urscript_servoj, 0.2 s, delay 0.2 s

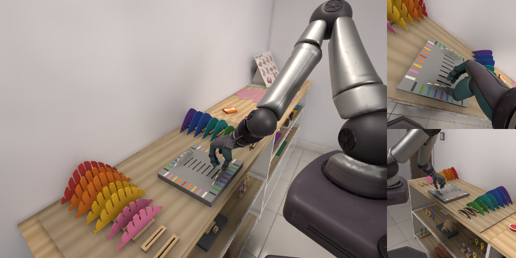R joints 40 50 70 142 -126 55 116, 392 119 88, 5 2 -100, 99 10 5, 16, tips 15 31 124, 23 62 126, 7 61 125, -10 41 59, -22 40 54. Torso joints 662. Base. Camera 14 503 524, 71 -52 -48, -61 -79 -5
servoj([0.7018, 0.8801, 1.2292, 2.4781, -2.2029, 0.9597, 2.0329])
rq_move(213)
set_thumb([0.015, 0.031, 0.124])
set_index([0.023, 0.062, 0.126])
set_middle([0.007, 0.061, 0.125])
set_ring([-0.010, 0.041, 0.059])
set_little([-0.022, 0.040, 0.054])
set_torso([0.662])
set_base([0.000, 0.000, 0.0000])

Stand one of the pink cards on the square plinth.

servoj([0.4035, 0.8294, 1.3038, 2.3273, -1.9292, 1.0483, 1.9925])
rq_move(217)
set_thumb([0.015, 0.032, 0.125])
set_index([0.024, 0.061, 0.126])
set_middle([0.006, 0.061, 0.125])
set_ring([-0.010, 0.040, 0.065])
set_little([-0.021, 0.040, 0.057])
